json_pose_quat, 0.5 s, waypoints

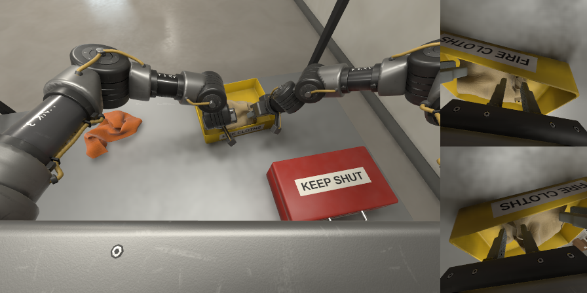R 609 -133 46, 37 36 -86, -38 90 21, 31. L 571 -6 46, 50 -7 -86, -18 97 -19, 30. Base. Head 0 61. Camera 116 0 675, 48 0 -87, 0 -100 0
{"right": {"position": [0.609, -0.133, 0.046], "rotation": [0.221, -0.166, 0.949, 0.149], "gripper": 0.031}, "left": {"position": [0.571, -0.006, 0.046], "rotation": [0.252, -0.112, 0.959, -0.068], "gripper": 0.030}, "base": [0.000, 0.000, 0.000], "head": [0.001, 1.065]}

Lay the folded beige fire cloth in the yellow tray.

{"right": {"position": [0.603, -0.166, 0.143], "rotation": [0.148, -0.152, 0.973, 0.090]}, "left": {"position": [0.548, 0.019, 0.143], "rotation": [0.166, -0.128, 0.977, -0.047]}}
